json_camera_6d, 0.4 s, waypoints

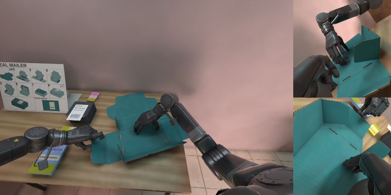R 5 182 685, -3 73 68, -97 15 -20, 96, tips 16 -11 122, 21 106 124, 4 108 125, -13 107 122, -28 104 102. L -233 214 583, 39 55 74, -84 54 4, 31, tips 16 -15 107, 16 -78 107, 6 -44 75, -10 -40 66, -21 -39 60. Base. Camera 613, 1 -74 -68
{"right": {"position": [0.005, 0.182, 0.685], "rotation": [0.250, 0.669, -0.700, -0.968, 0.147, -0.205], "gripper": 0.096, "thumb": [0.016, -0.011, 0.122], "index": [0.021, 0.106, 0.124], "middle": [0.004, 0.108, 0.125], "ring": [-0.013, 0.107, 0.122], "little": [-0.028, 0.104, 0.102]}, "left": {"position": [-0.233, 0.214, 0.583], "rotation": [0.377, 0.636, -0.673, -0.841, 0.539, 0.039], "gripper": 0.031, "thumb": [0.016, -0.015, 0.107], "index": [0.016, -0.078, 0.107], "middle": [0.006, -0.044, 0.075], "ring": [-0.010, -0.040, 0.066], "little": [-0.021, -0.039, 0.060]}, "base": [0.000, 0.000, 0.000]}

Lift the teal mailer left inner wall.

{"right": {"position": [0.008, 0.190, 0.691], "rotation": [0.249, 0.658, -0.710, -0.969, 0.166, -0.185], "gripper": 0.087, "thumb": [0.016, -0.008, 0.122], "index": [0.021, 0.106, 0.124], "middle": [0.005, 0.098, 0.127], "ring": [-0.013, 0.107, 0.122], "little": [-0.028, 0.104, 0.102]}, "left": {"position": [-0.244, 0.235, 0.592], "rotation": [0.378, 0.630, -0.679, -0.872, 0.489, -0.031], "gripper": 0.031, "thumb": [0.016, -0.016, 0.106], "index": [0.015, -0.078, 0.107], "middle": [0.006, -0.044, 0.075], "ring": [-0.010, -0.040, 0.067], "little": [-0.021, -0.039, 0.060]}, "base": [0.000, 0.000, -0.001]}
